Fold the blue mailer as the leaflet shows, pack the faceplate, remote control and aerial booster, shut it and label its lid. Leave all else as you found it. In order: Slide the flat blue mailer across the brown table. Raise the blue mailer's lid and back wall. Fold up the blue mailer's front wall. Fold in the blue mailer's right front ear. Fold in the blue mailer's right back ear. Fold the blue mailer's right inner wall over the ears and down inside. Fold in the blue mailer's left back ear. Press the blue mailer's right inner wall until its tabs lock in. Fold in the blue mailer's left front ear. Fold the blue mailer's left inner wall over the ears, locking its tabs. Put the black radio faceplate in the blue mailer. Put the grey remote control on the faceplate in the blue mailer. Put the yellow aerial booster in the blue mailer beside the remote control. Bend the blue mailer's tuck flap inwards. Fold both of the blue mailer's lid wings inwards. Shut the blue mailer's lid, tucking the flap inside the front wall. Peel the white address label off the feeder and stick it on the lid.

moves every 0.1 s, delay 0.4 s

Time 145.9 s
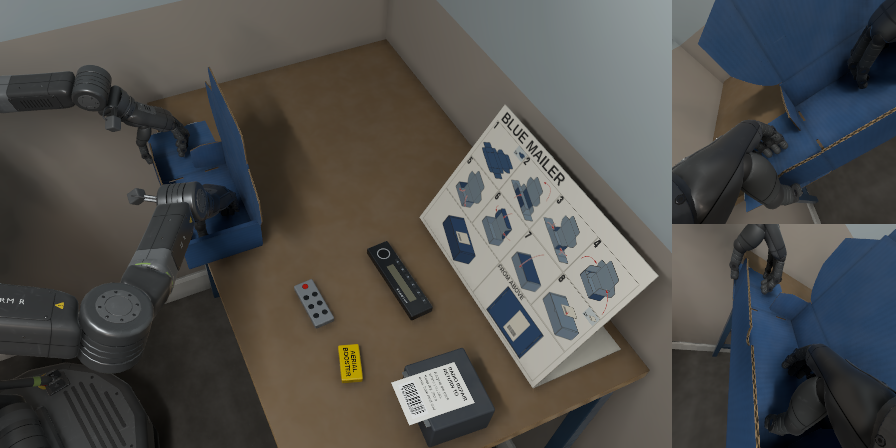C551 R438767458503600500519499598069t514504624i521592626m504585625r487588622l473589609e427699359 L410765507503599489408499461056t515489624i521419625m504418626r487417622l473416610e308720501

Rt501510500 L511499477t502504500i500496500m500496500r500496500l500497499
Rt501508500i500497500m500502500 L509499478t503505500i500496500m500497500r500497500l500497499
Rt501507501i500498501 L509500480t503506500i500496500m500497500r500497500
Rt501506501m500503501 L509500480t503507500i500494500m500496500r500496500l500495498
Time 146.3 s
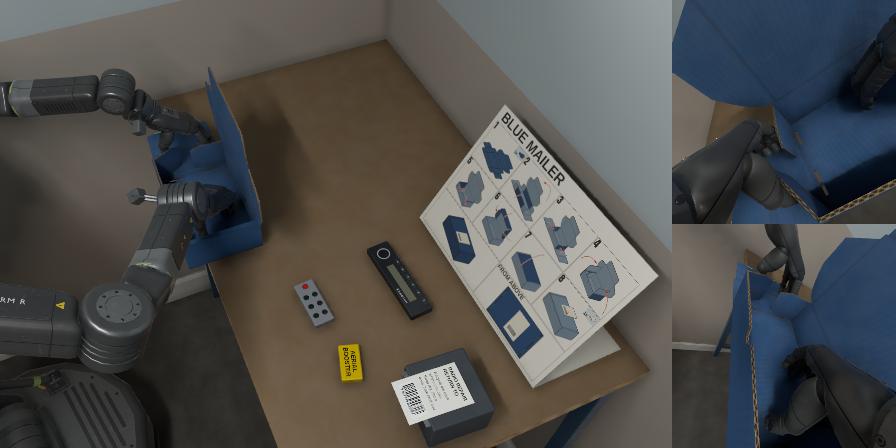C551 R438767458503600500519500598069t514504624i521591625m504584625r487588622l473589609e427699359 L420764503503599490408499461062t513492624i521415625m504415626r487414622l472412609e318719496

Rt501505501 L509500481t504506500i501495500l500495498
Rt501506500 L509500482t504507500i501493500m500495500r500495500l499494498
Rt502511500i500496500m500499500 L508500485t503506500m500495500r500496500l499494498
Rt502516500i500494500m500498500 L507500488t502507500m501493500r500495500l499494497
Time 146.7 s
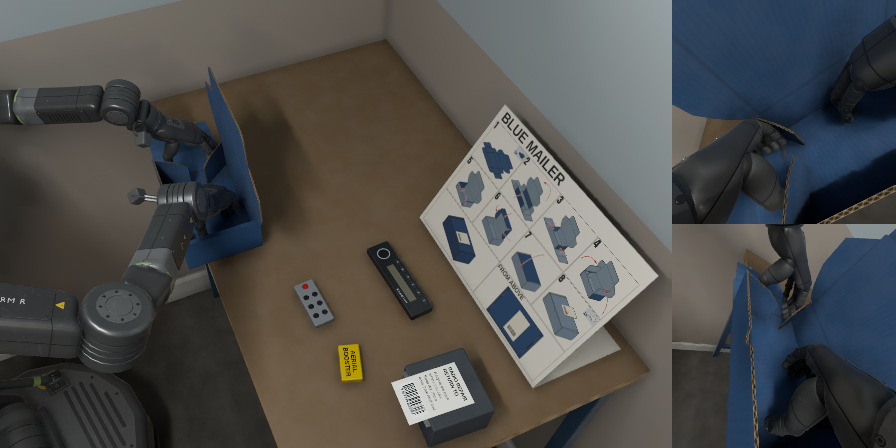C551 R438767458503600500519499598070t514503624i521591625m504586625r487588622l473589609e427699359 L423764495503599490408499460070t514497624i521411625m504412626r487411622l473411609e320720494

L505500492t501507500i500498500m501492500r500495500l500495498
Rt502513500i500495500m500499500 L504500494t500506499i500498500m501492499r500496500l500496498
Rt501511500i500496500 L503500495
Rt501509500i500497500 Lm501496499
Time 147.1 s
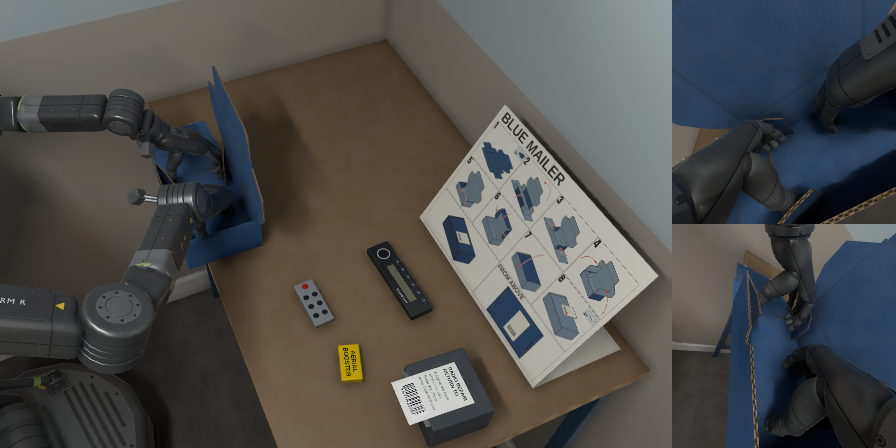C551 R438767458503600500519499598070t514503624i521591626m504586625r487588622l473589609e427699359 L427764488503599490408499460085t517504624i521403625m503405626r487405622l472405607e324721490

Rt501507501i500498501m500500501 L499500503t499492502i499504501m500502500r500501500l499499499
Rt501506501 L495500513t499481503i499509501m500505500e494496509
Rt501505501m500501501 L489500525t500470502i499515501m500509500r500503500l499500500
Rt501506501i500498500 L483499538t501462498i500519500m500511500
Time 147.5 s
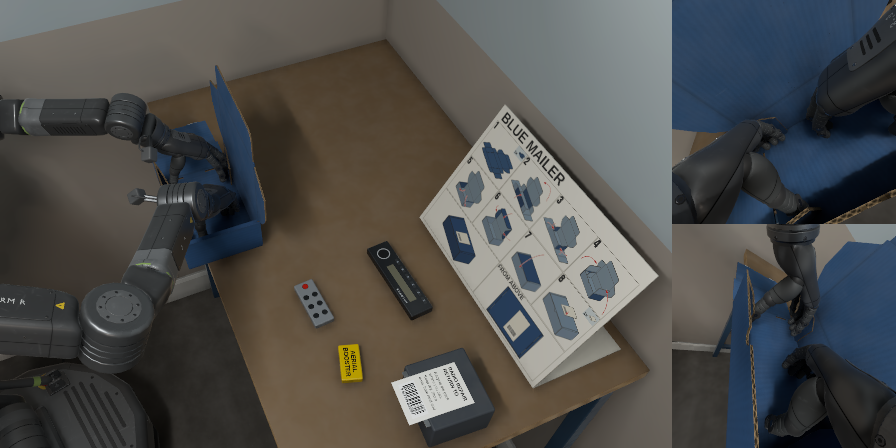C551 R438767458503600500519499598071t514503624i521591625m504587625r487588622l473589609e427699359 L428764486504599490408499460094t516509624i521401625m504399625r487401622l473403606e325721489

Rt501511501i500496500m500499500 L480498545t501472496i500515499m500509500
Rt501514500i500495500m500499500 L479496547499499499500t500489497i500505500m500506500r500501500l500498499
L481494542499497496500t500503499i500498500m500502500
L484491532498495491500t499516502i500492500m500498500r500501500l500498499
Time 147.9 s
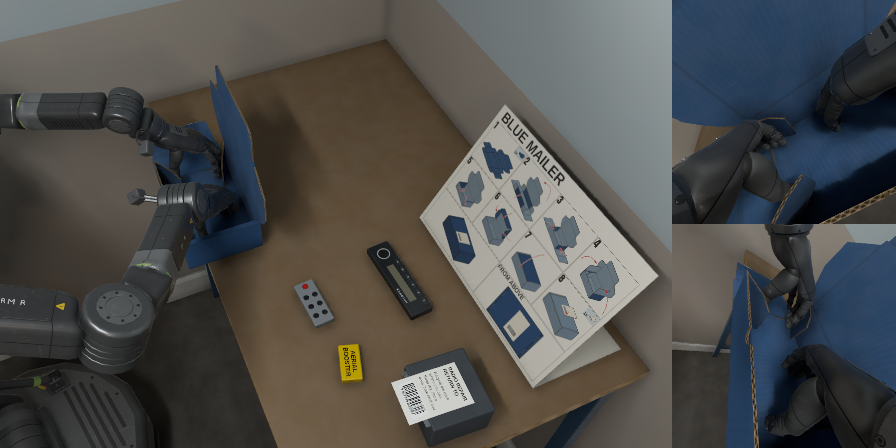C551 R438767458503600500519499598070t514503624i521591626m504586625r487588622l473589609e427699359 L425764492503599490408499460060t516485627i520414627m504406625r487403622l472406607e323720492

Rt502513500 L487489523497493487500t499514501i500499499m500507500r500514500l500509502
Rt501512500i500496500 L489487516496491485500t499518500i500496499m500503500r500511500l499504501
Rt501510500 L489487513495490484500t499511500i500499500m500504500r500509500l499506501
Rt501509500i500497500m499500500 L489488511495490484500t500512500i500493500m500495500r500497500l499495499
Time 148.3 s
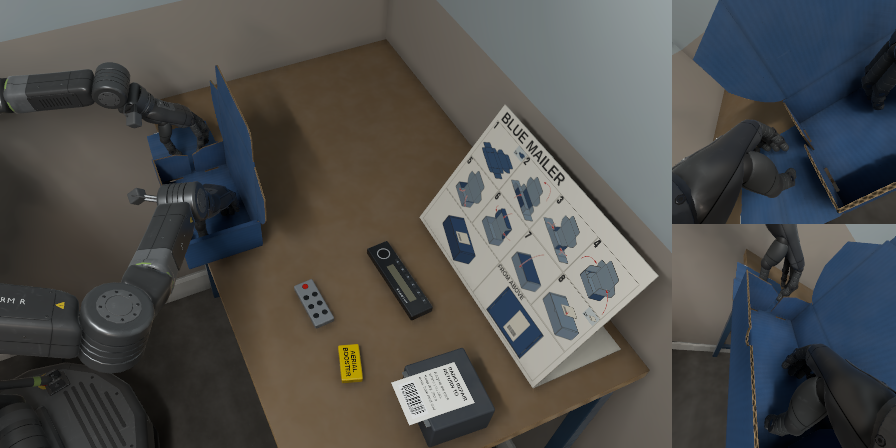C551 R438767458503600500519499598070t514503624i521591625m504586625r487588622l473589609e427699359 L416762510507599489409502458036t516469624i521422626m504413625r487404622l473406607e314718499

Rt501507501i500498501 L487490511495490484500t500505500i500497500m500498500r500499500l500500499
Rt501506501 L485493510496490484500t500507500i500494500m500494500r500494500l500493498
Ri501499501m500501501 L482497509496489484500t500504500i500497500m500497500r500497500
L478501507497489484500
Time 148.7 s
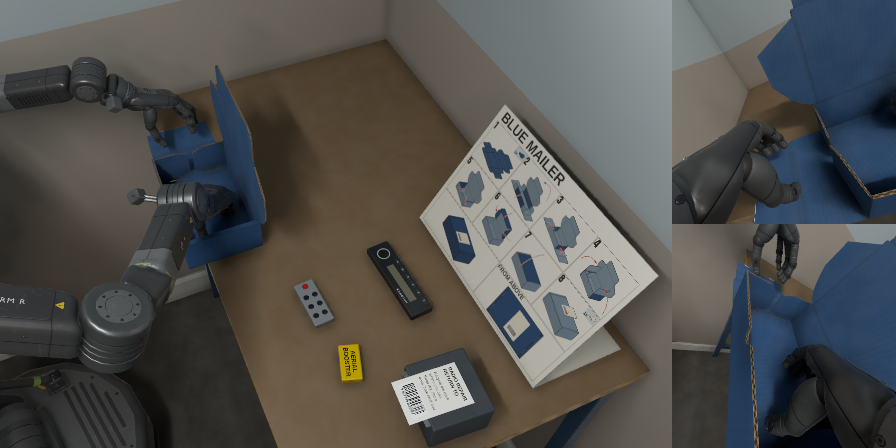C551 R438767458503600500519499598071t514503624i521591625m504586625r487588622l473589609e427699359 L411756517533593486419520445058t515489625i521416626m504416625r487415622l473416611e298723500

Rt502511500i500496500m501499500 L475504505497489483500t500499500i500501500m500501500r500501500l499499500
Rt502515500i500494500m500498500 L472507504497489483500
L471509503497489484500t500498500i500502500m500502500r500502500l500502500
Rt502514500i500495500 L470511503498489484500t500495500
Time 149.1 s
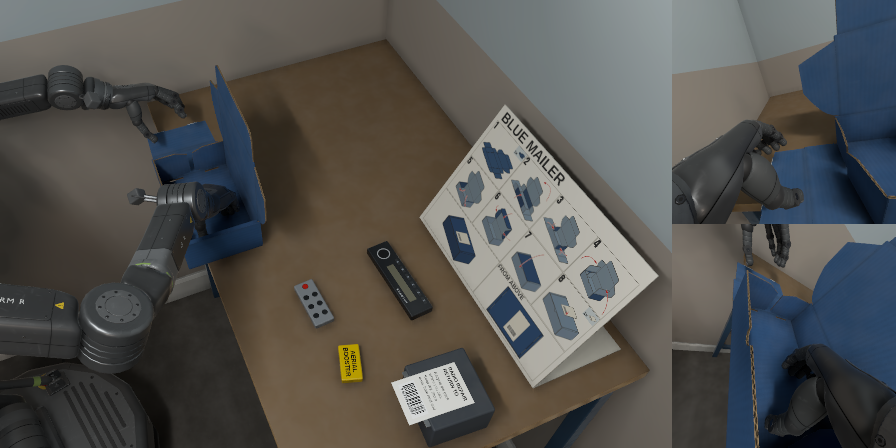C551 R438767458503600500519499598071t514503624i521591626m504587625r487588622l473589609e427699359 L405753520556582488435534433069t515495625i521411626m504411625r487411622l473410609e285731495

Rt502512500m500499500 L472511502498490485500t500501500i500499500
Rt502510500i500496500 L478510502498491488500t500498500i500501500m500501500r500502500
Rt501508500i500498500m500499500 L486506502499494492500t501488499i500506499m500504499
Rt501506501 L494504501t500499500i500502500m500501500
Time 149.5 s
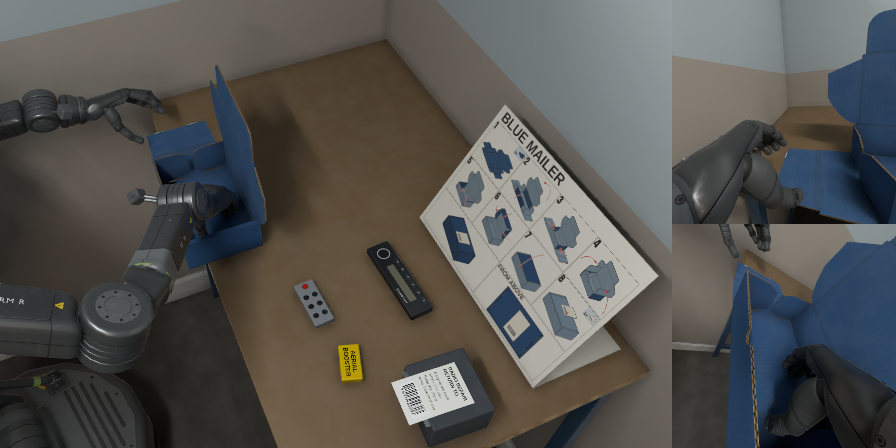C551 R438767458504600500519499598070t514503624i521591625m504587625r487588622l473589609e427699359 L394755522572569494452544424066t515494625i521413626m504413625r487412622l472412609e275738484

Rt501505501i500499501m500500501
hold
Rt502504500
Rt502507501i500498500
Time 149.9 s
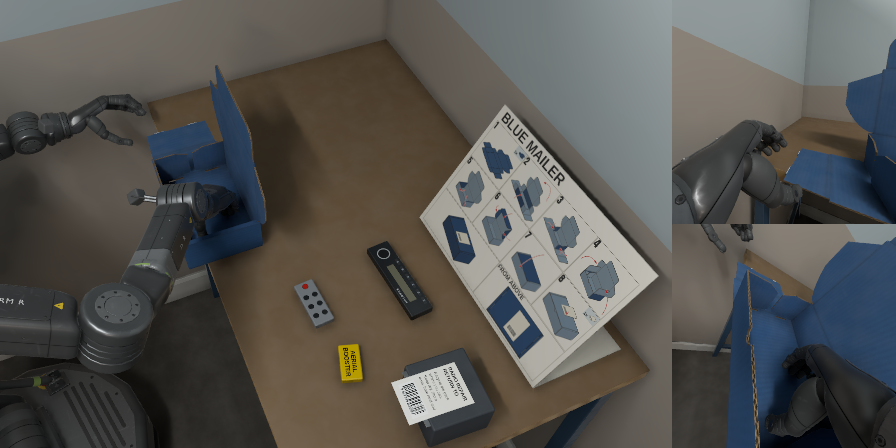C551 R438767458504600500519499598070t514504624i521591625m504588625r487588622l473589609e427699359 L386758523583557501468549419055t516486624i521417625m504415625r487414622l473412609e270745468

Rt502511501i500496500m501499500
hold
L503501500
Rt502512500
Rm500498500
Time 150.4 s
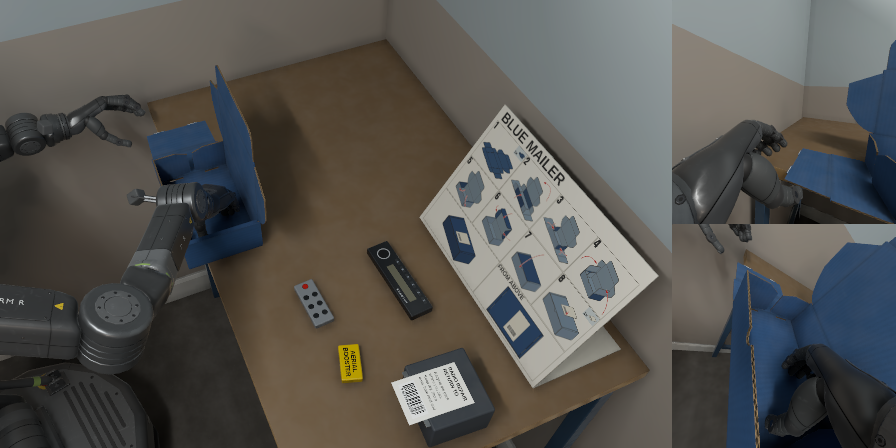C551 R438767458504600500519499598070t514504624i520591626m504587625r487588622l473589609e427699359 L386758523582557501468549419062t515491625i521415626m504415625r487414622l473412609e269746467

hold
hold
Rt502510500m500499500 L508498500500502503500t500501500i500499500m500499500r500499500
Rt502509500i500497500 L515495500500504507500t500503500i500498500m500498500r500498500l500499500
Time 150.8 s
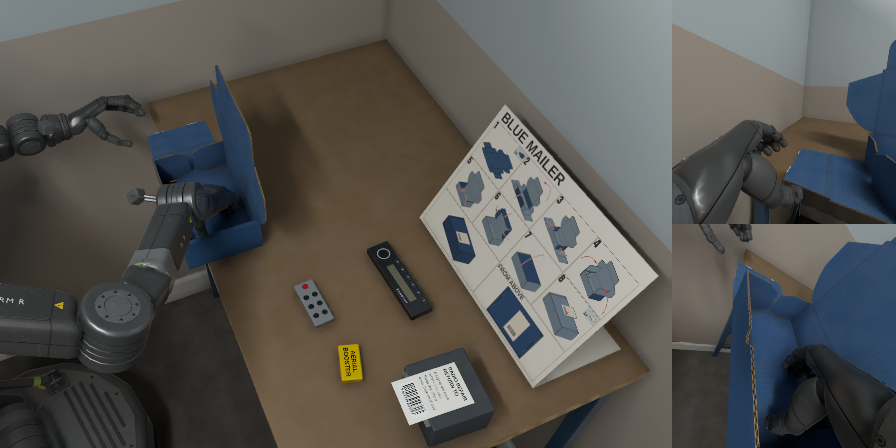C551 R438767458504600500519499598070t514504624i521591626m504587625r487588622l473589609e427699359 L386758522582557501468549419062t515491625i521415626m504415625r487414622l473412609e270746467

R500516496t502508500 L524492499501508512500
Rt502507501i501498500m500500501 L530491498502510515500t500503500i500497500m500497500r500497500l501501501
Rt502506501 L533491498503511516500m500498500l501501501e522472552
Rt501505501i500499500 L534491497503512517500t500502500m500498500r500498500l500498499e528469549
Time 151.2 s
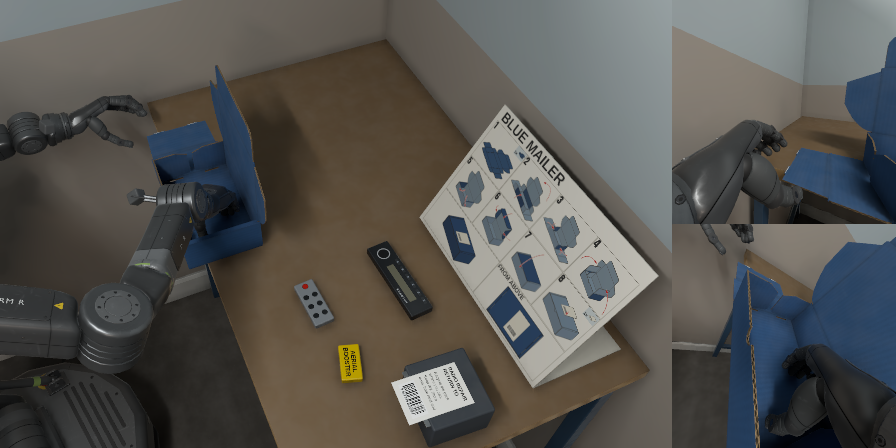C551 R438767458504600500519499598070t514504624i520591625m504587625r487588622l473589609e427699359 L389757522580560499464547420063t515492625i521414626m504414625r487413622l472411609e271745471

Rm500501500 L531493497503511517500e531469541
Rt501504500 L528495494503511517500t500502500i500499500m500499500r500499500l499496499
L524499492504510517500m500499500
L521502491505510517500
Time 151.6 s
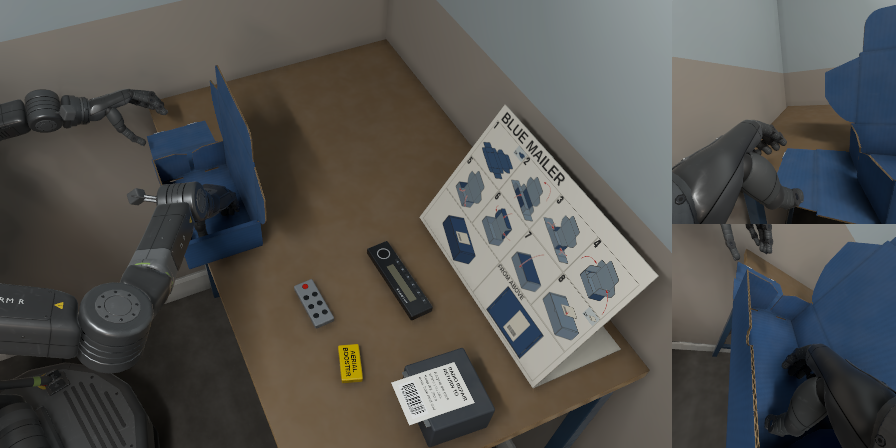C551 R438767458504600500519499598070t514503624i521590625m504586625r487588622l473589609e427699359 L400755521565576491443540428069t515495625i521411626m504411625r487411622l473412609e279735490

Rt501504501i500500501 L517506489506509517500
L514508489507509517500i500499500r500499500
L513510487507509517500
Rt501505501 L513510487507509517500
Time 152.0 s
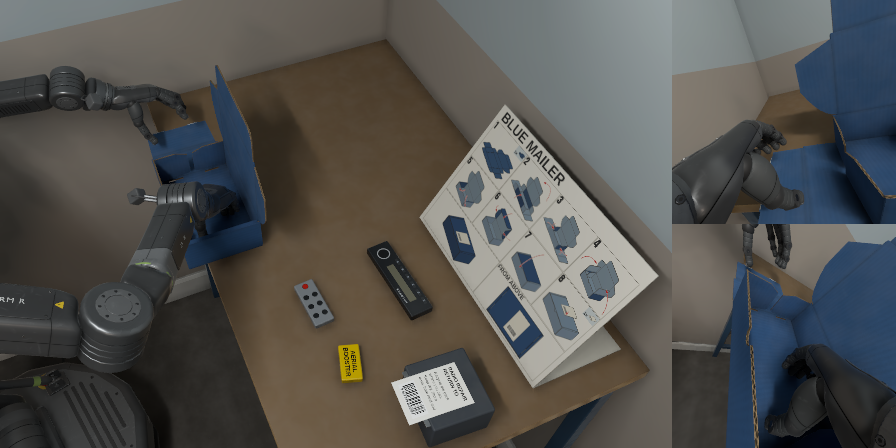C551 R438767458504600500519499598070t514503624i521591625m504587625r487588622l473589609e427699359 L409754518543589487425527439071t515497625i521410626m504410625r487410622l472409608e292725500

Rt502510500i500498500m500499500 L512511486507508517500
Rt502515500i500495500m500498500 L512511485507508516500
Rt502517500i500494500m500497500 L513510481505506512500t501498500m500501500
Rt502514500i500495500m500498500 L515508476504504508500t501500500m500499500
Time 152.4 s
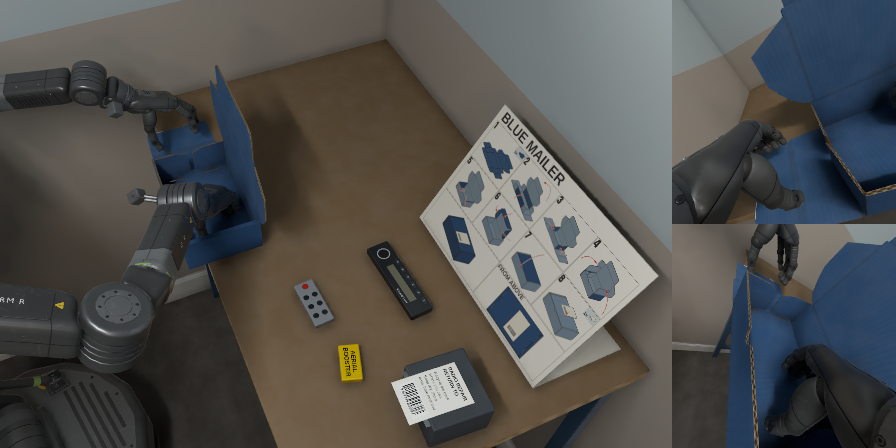C551 R438767459503600500519499598071t514503624i520590626m504587625r487588622l473589609e427699359 L413758514522597491415515450072t515497625i521410626m504410625r487409622l472408608e301721502

Rt501511500i500496500m500499500 L516507470502502505500t500497500i500501500m500501500
Rt501509500i500497500 L516505466501501502500t500494500i500503500m500502500
Rt501507501i500498501m500500501 L514503464t500496500i500501500m500501500l500499500
Rt501506501m500501501 L510501463500500499500t500503500i500498500m500498500r500498500l500497499
